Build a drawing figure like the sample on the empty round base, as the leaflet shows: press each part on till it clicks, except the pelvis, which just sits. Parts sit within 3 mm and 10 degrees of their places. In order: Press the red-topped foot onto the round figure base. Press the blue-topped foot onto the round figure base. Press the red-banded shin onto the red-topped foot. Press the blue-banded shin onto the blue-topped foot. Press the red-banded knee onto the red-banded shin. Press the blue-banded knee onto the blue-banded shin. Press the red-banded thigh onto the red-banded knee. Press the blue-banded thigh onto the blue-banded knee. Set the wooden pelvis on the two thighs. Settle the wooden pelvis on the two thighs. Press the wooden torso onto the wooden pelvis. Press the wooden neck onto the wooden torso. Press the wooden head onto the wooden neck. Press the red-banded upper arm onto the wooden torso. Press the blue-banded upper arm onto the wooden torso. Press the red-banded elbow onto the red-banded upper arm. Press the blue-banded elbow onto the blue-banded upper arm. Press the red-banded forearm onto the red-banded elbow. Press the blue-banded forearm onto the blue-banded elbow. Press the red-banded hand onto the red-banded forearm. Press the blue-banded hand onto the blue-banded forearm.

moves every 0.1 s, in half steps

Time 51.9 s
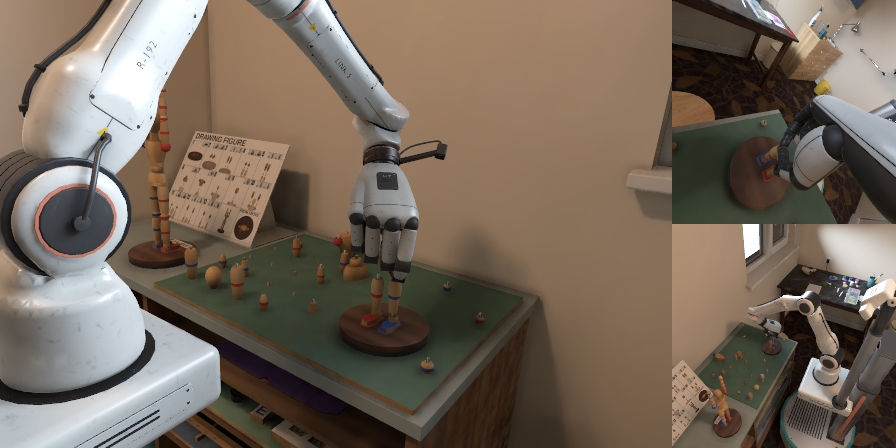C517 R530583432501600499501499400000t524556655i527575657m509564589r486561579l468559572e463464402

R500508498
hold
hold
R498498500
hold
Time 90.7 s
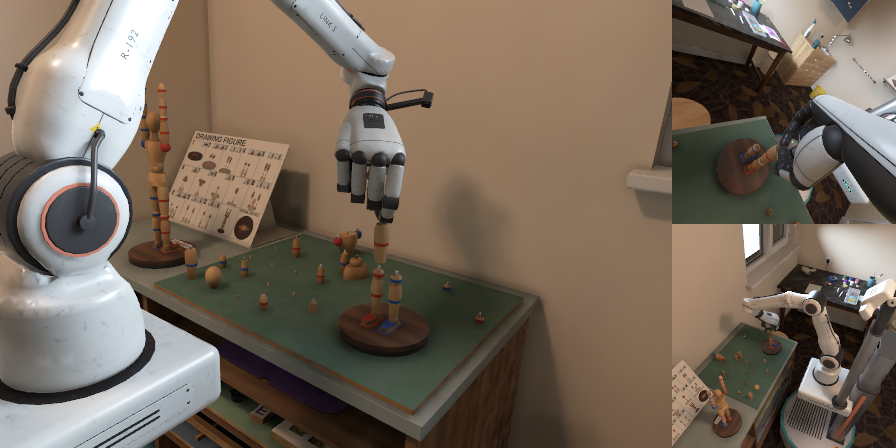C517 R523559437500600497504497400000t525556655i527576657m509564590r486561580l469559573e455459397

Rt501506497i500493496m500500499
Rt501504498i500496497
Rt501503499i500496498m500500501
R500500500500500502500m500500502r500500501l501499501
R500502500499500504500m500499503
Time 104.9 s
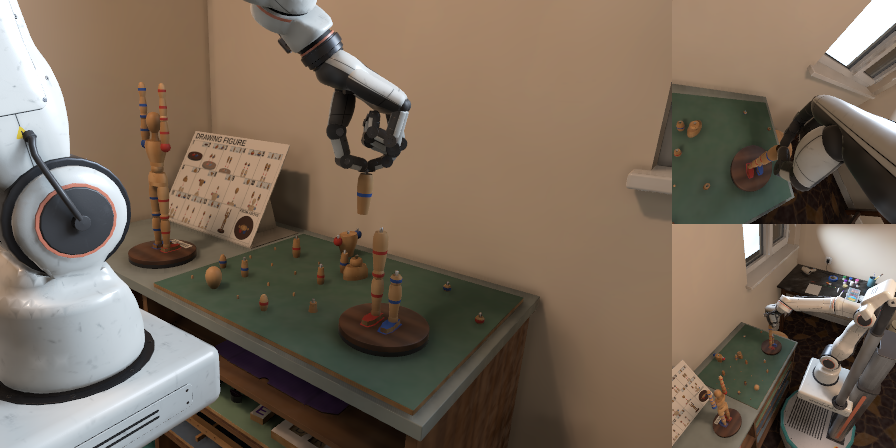C517 R519538438503600501598496522000t524556654i527576657m510564589r486561580l469559573e416452351

R580518459501504496500
R567556465
R540578478499502494500
R518582489
R505566497
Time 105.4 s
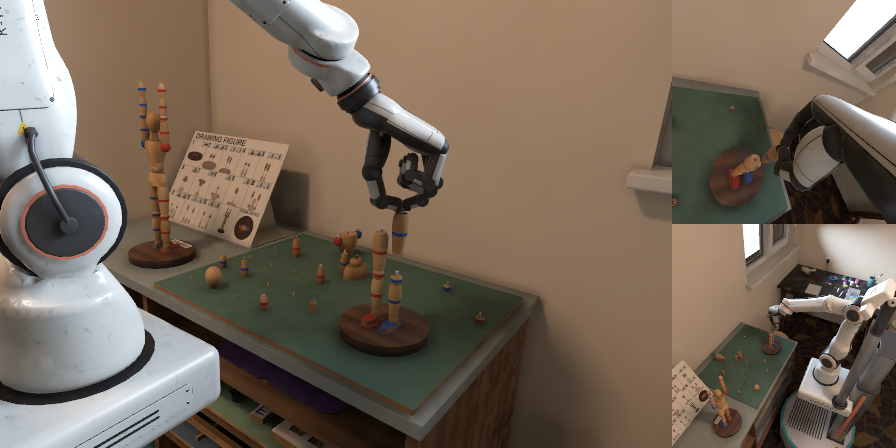C517 R532555431505600501598495520000t524556654i527576657m510564589r486561580l469559573e422450360

R500546498
R498524500
Rt501507496i500494497l500500499
Rt501505498i500497499
Rt501504498m500500501r499500500l501500501
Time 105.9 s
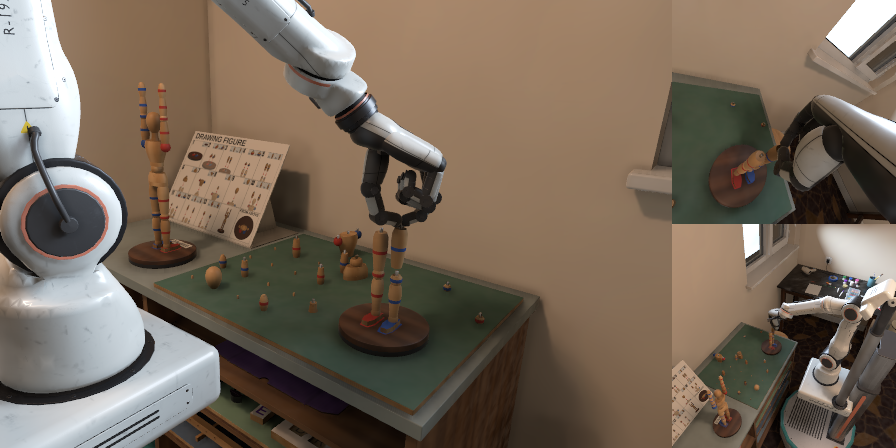C517 R532559431506600501598494520000t524556654i526576657m510564589r486561580l468559572e424450362

Rm500499502r500500501
Rr500500502l501499502
Rm500499502
R498500498
hold
hold
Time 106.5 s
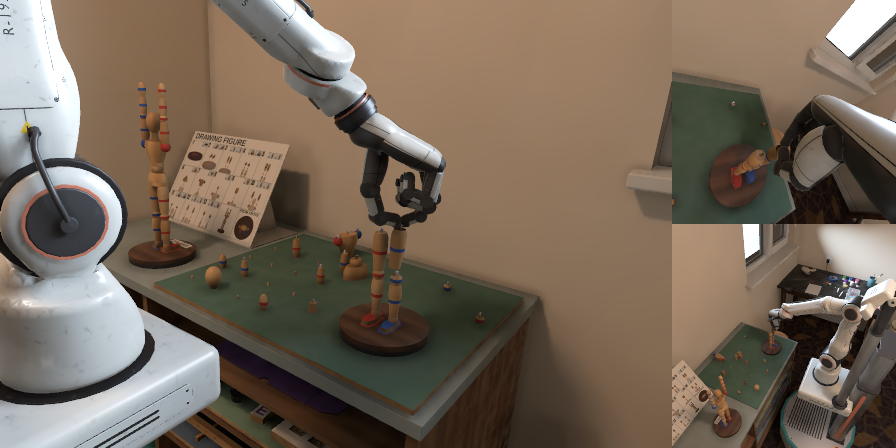C517 R531559431506600501598494520000t525556655i526576657m510563592r486560582l469558574e424450362

hold
R502500500500500498500
R502502502501500494500
R500504502
R500504500
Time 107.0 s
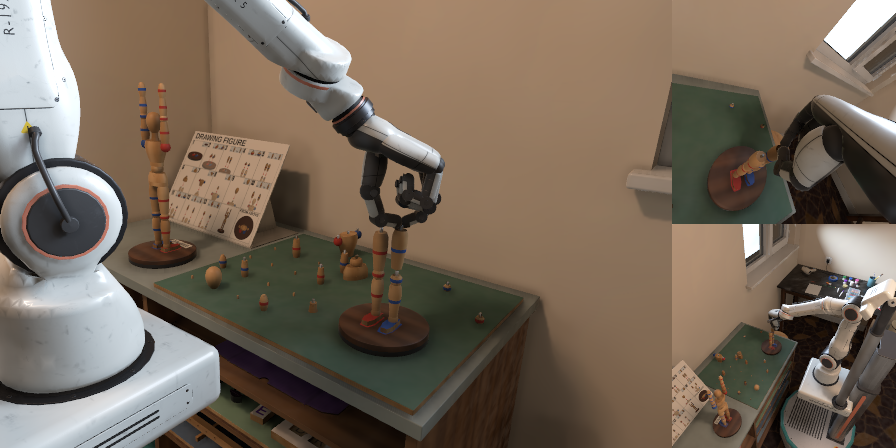C517 R532560431509600501598491520000t525556655i526576657m510563592r486560582l469558574e424450362

R500506500
R498508500
R498508500
R500508498
Ri501496498
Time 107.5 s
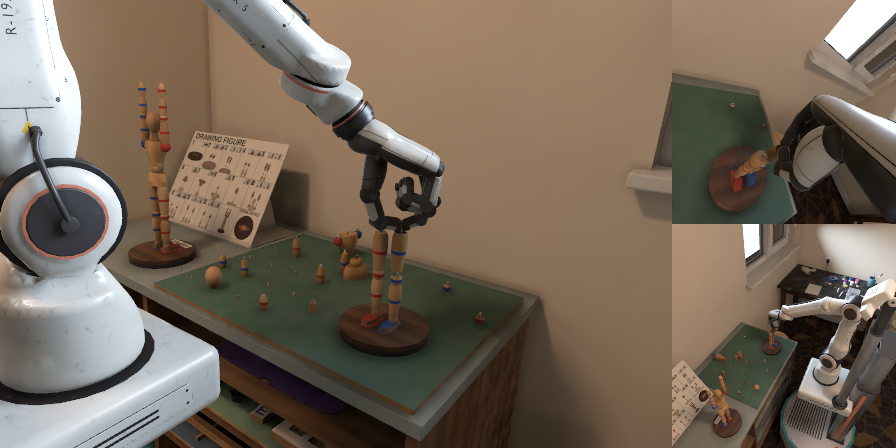C517 R532561431509600501598491520000t524556654i526576657m510563592r486560582l469558574e425450362

Rt501505498m500501499r500500499
R498506498t501506497i501495498m500501498l500501499
Rt501507497i501494498r499501498
Rt501508496i501493497
R498500498m500500499l501500499
R498494498
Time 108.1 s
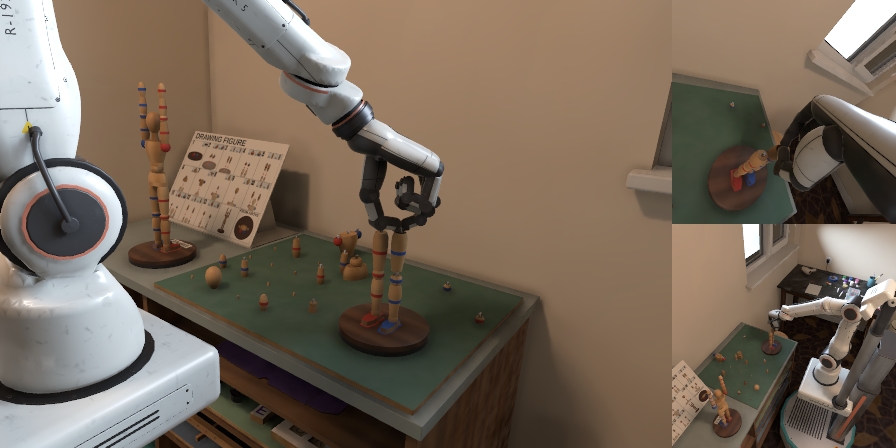C517 R532561431509600501598491520000t525556654i526575657m510564590r485561580l469559573e425450362

R500492500r500500499
Rt501506497i501496498
Rt501504498i501498499
Rm500500501r500500501l501500501
Ri500497499m500500502r500499502l501500502
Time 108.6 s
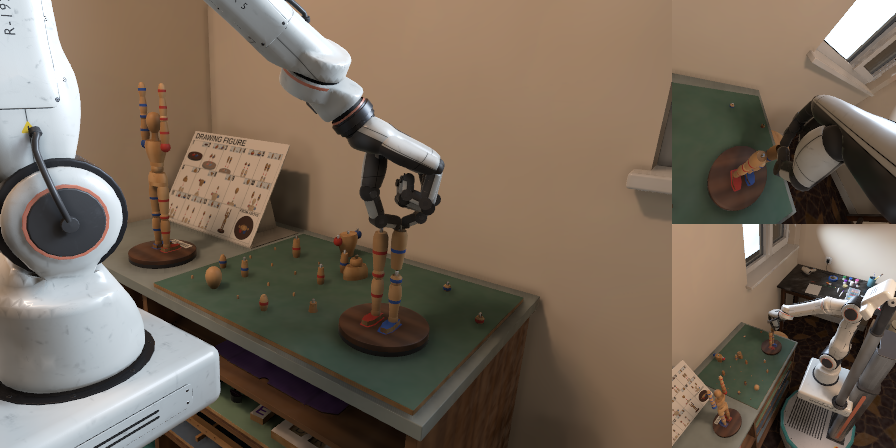C517 R532560431509600501598491520000t525556654i527576657m510564590r486561580l469559573e425450362

R501498496l501499502
R501496494
R501498496
R500502498m499500501
R500506498
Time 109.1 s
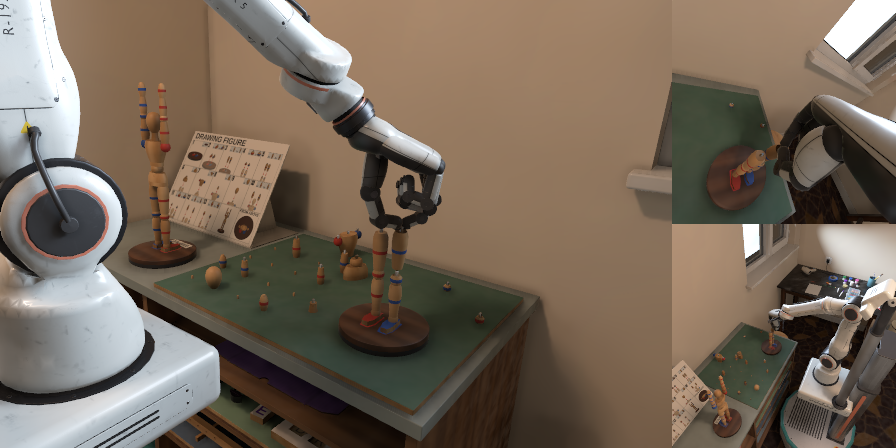C517 R532561431509600501598491520000t525556654i526576657m509563591r486560582l469558574e424450362

R500508498
R500508500
R498510500t501505498i501496498
R498510500i501495498m500500499r500501499l500501499
Rt501506497m500500498r500501498
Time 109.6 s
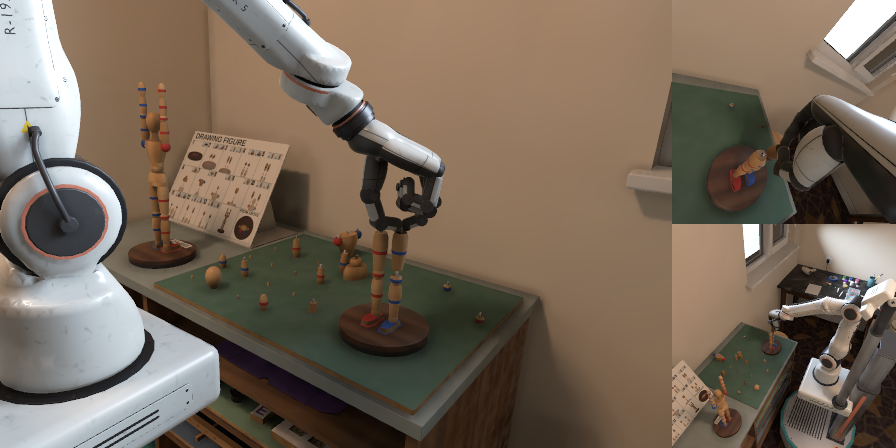C517 R532561431509600501598491520000t525556654i527576657m509563591r486561581l469559573e425450362

Rt501507497i501494498l500501499
Rt501508496i501493497
R498506498l501500499
R498500498m500501499
R500494498r500501499
R500494498
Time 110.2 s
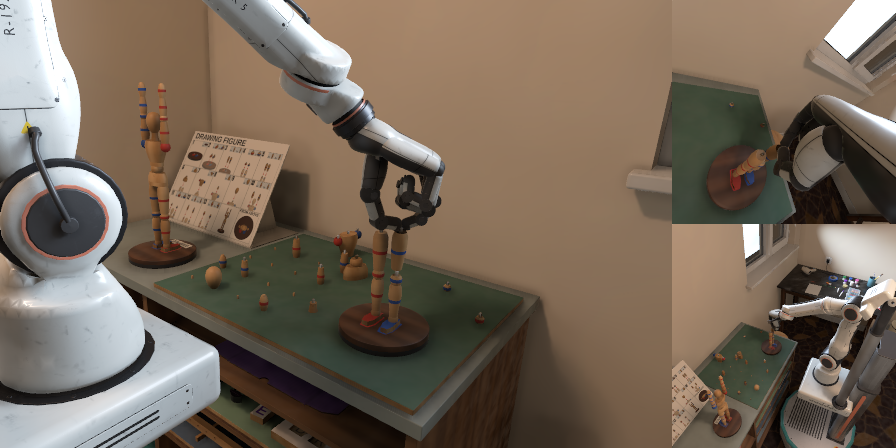C517 R532561431509600501598491520000t525556654i526575657m509564589r486561580l469559572e425450362

hold
R500498500
R500498500
hold
R500496498493500503500
R502496498489500504500
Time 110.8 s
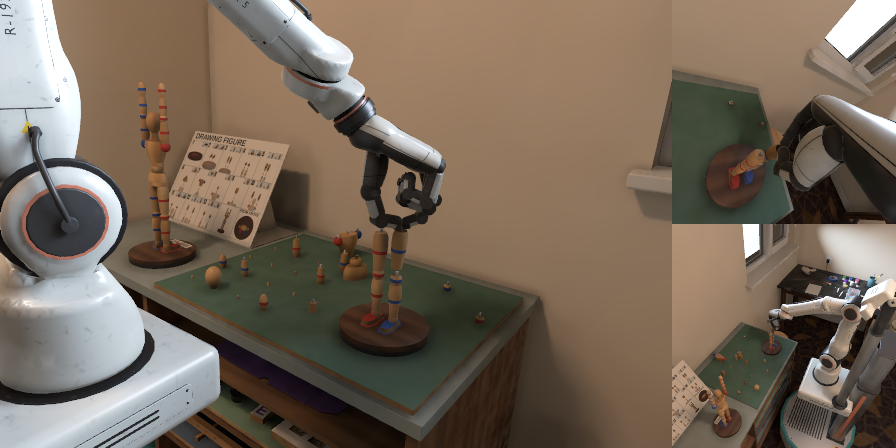C517 R532560430508600498598493520000t525556654i526575657m509564589r486561580l469559572e425450362

R502498502491500503500
R500502502
R500506500
R500506498
R500508498
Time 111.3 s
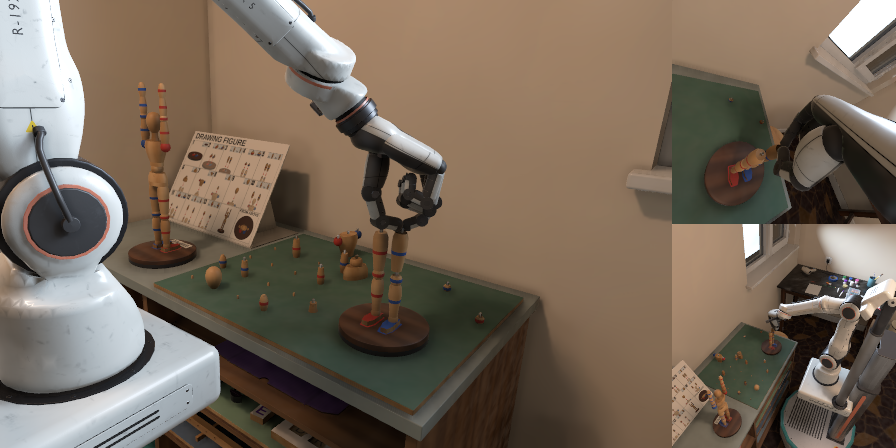C517 R532561431507600495598494520000t525556654i526575657m509564589r486561580l469559572e427450364

R498508498
hold
hold
hold
R500504500t501511494i502491495m500499501l500500501
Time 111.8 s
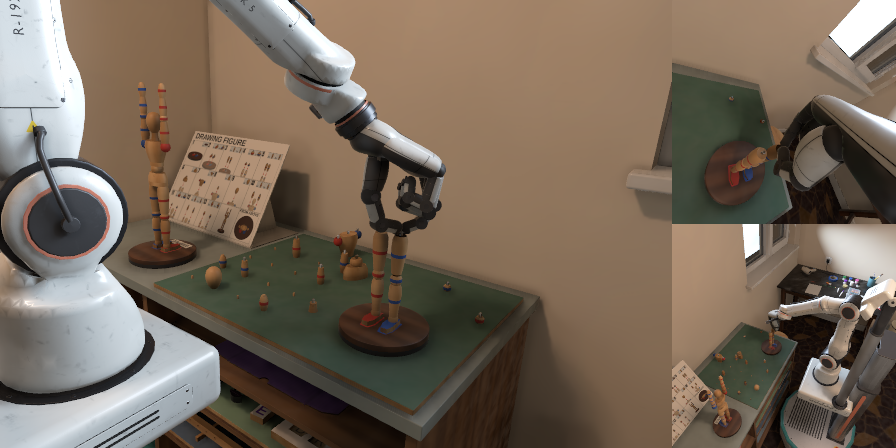C517 R532562430507600495598494520000t525556654i526575657m509564589r486561580l469559572e427450364

R500508500t502518490i503484491m500499502r500499501l501500502
R500512500t504525485i505477485l501500501
R498514498t503526484m501500500
R498518498m500501499r499501499l500500499
R498522498
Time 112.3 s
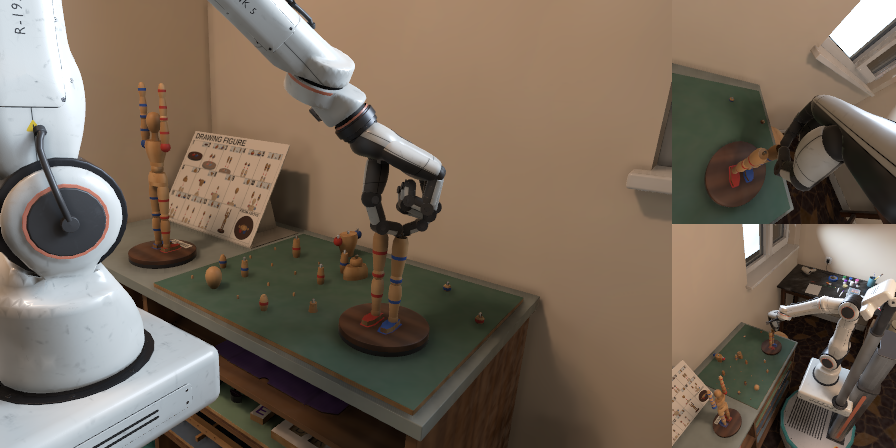C517 R532563431507600496598494521000t524556654i526576657m509564590r486561580l469559573e428449364

hold
Rt504525486i505476484m500500499r500500499
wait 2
R497516495t502513494i503487493
R499510496t499500500i500499500m500500501
R499504496t499499500i499501500
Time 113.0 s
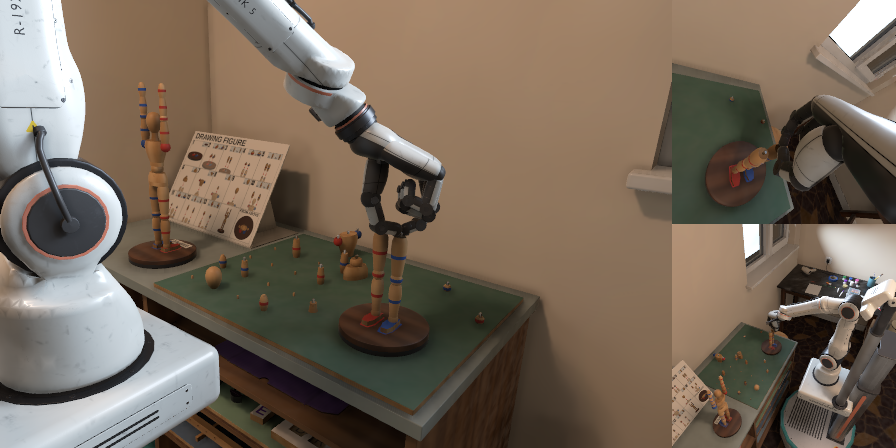C517 R532563431507600496598494520000t524555654i529575657m509564589r486561579l469559572e428450364

R500500498t499498500i497502500
Rt500498500i499503501
R500494500t500497500i499503500
R498476500t500494500i498508500m500499506r500498505l501498505
R497460508t500495500m500498510
